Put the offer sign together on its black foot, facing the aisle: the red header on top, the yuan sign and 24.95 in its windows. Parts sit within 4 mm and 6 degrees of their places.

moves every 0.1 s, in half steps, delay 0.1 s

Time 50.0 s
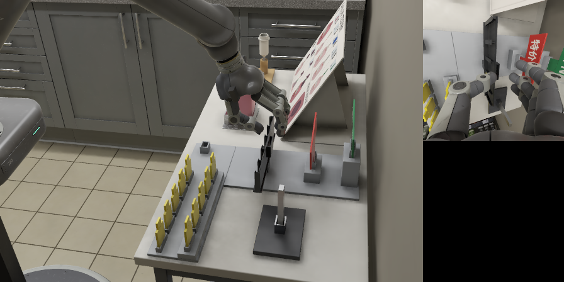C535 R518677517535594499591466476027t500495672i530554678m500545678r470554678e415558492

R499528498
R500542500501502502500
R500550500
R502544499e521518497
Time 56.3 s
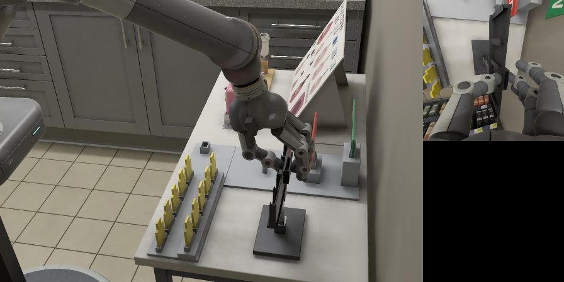C535 R522665462527596497593473474008t500505668i530554678m500537680r470554678e412560467

Rt500484508m500506500
R502502499t500491504m500503499
Rt500496501m500500499
Rt500500499m500499498
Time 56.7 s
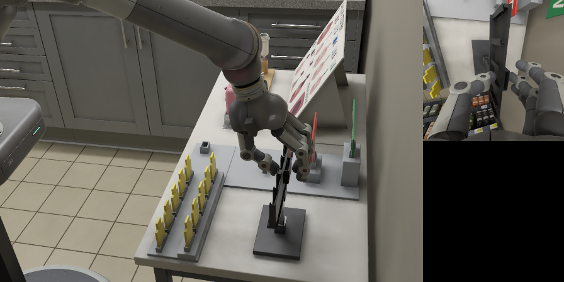C535 R522666462527596497593473474026t500492675i530554678m500542680r470554678e412560467

hold
Rt500500499
hold
Rt500499500
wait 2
R491468504
R477442512
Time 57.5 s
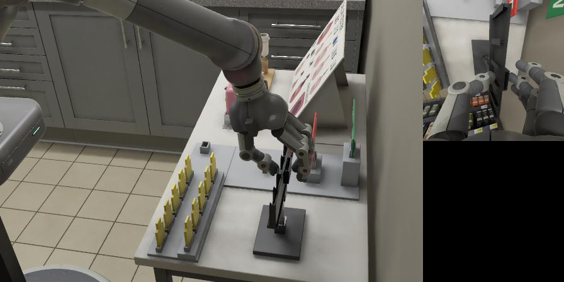C535 R522665462527596497593473474025t500492674i530554678m500541678r470554678e412560467

R447452530499500498500
R422484545
R410508553499498498500
R408520555501498497500
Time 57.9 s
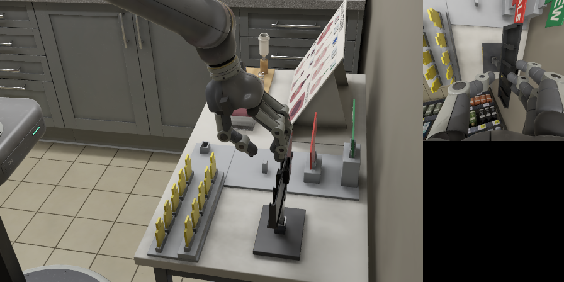C535 R509658470529596496592471475026t500492674i530554678m500541678r470554678e402551472

R412530554
R416538552500500500500
R416542552500500500500
R414540553501498497500
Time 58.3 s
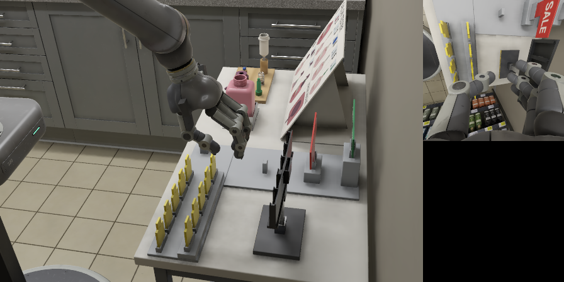C535 R490665482531595496592469475026t500492674i530554678m500541678r470554678e389543479

R414540553
R418542551
R430550544500500500500
R445556533
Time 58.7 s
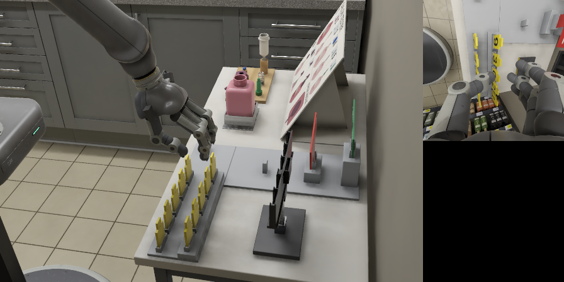C535 R471674493532595497592468476026t500492674i530554678m500541678r470554678e380539486

R468554521
R487548510
R496530502
hold
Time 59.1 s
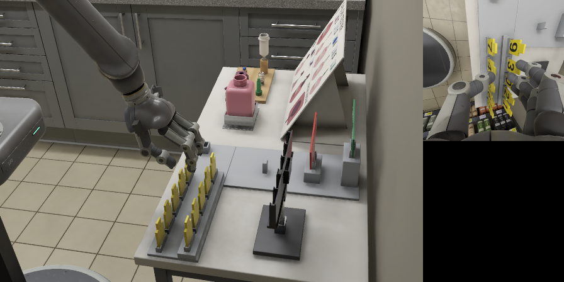C535 R465685497532595497592468476026t500492674i530554678m500541678r470554678e384540489

hold
hold
hold
hold
R500520500
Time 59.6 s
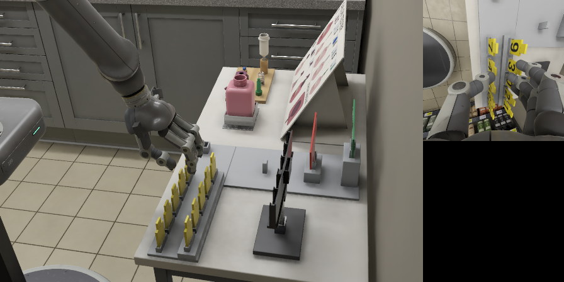C535 R465685497532595497592468476026t500492674i530554678m500541678r470554678e385540489

R503538501
R505536502
R502522499499498498500
R499510498
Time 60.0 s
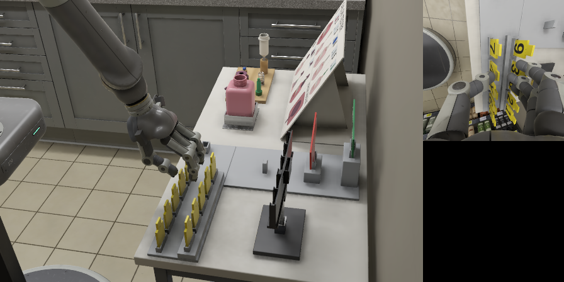C535 R466691497532595497592468476026t500492674i530554678m500541678r470554678e391543491

hold
hold
hold
Rt500510494m500490500
Rm500494502
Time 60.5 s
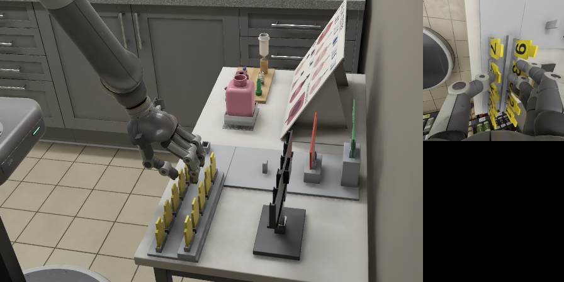C535 R466693497533594497592467477026t500492674i530554678m500541678r470554678e392543492

Rm500494502
Rm500493501
Rm500491500
Rm500491500
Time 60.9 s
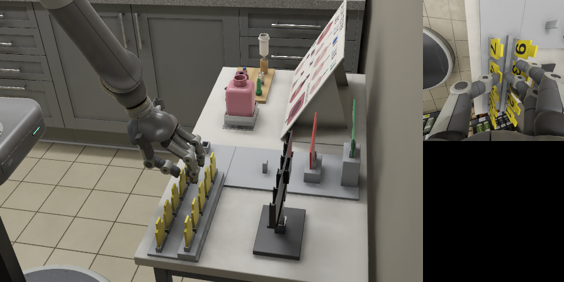C535 R466693497533594497592467477009t500501668i530554678m500533680r470554678e392543492

Rm500491500
Rm500490499
Rm500490498
Rt500499501m500489498
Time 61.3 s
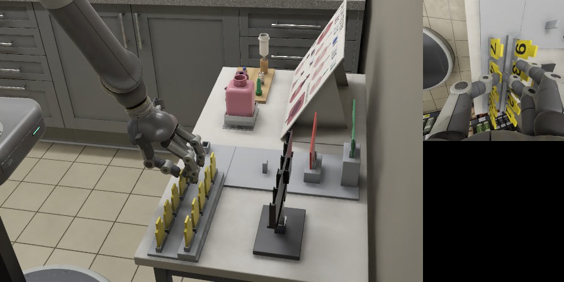C535 R466693497533594497592467477000t500501668i530554678m500524680r470554678e392543492

Rt500498502
Rt500497503m500491498
R500496500t500498503
R500470500
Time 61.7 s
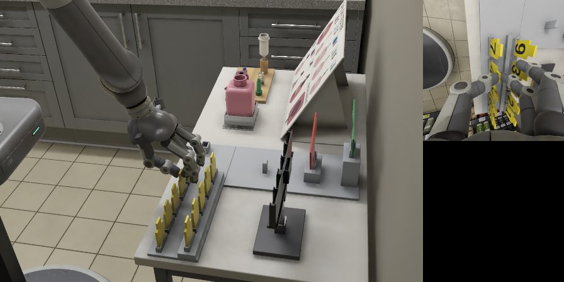C535 R466692497533594497592467477000t500499670i530554678m500521680r470554678e392543492

R502440499
R508416492
R519408488
R538412477
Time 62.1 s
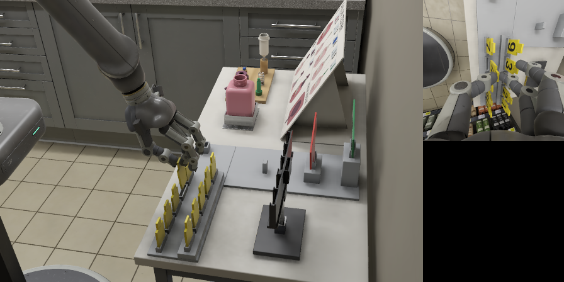C535 R466681496533594497591467477000t500497672i530554678m500520680r470554678e381539488

R555420467
R568430457
R575438452
R578442448
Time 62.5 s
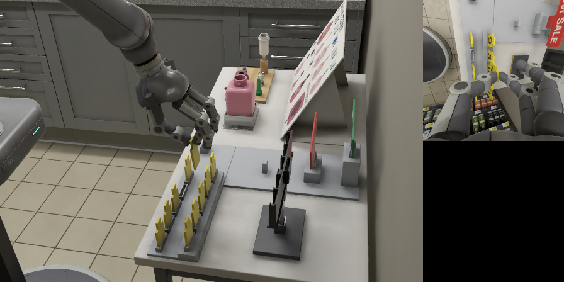C535 R477663489533594497592467477000t500496672i530554678m500520680r470554678e376538487

R578444448
R576444449
R577444451
R579448450
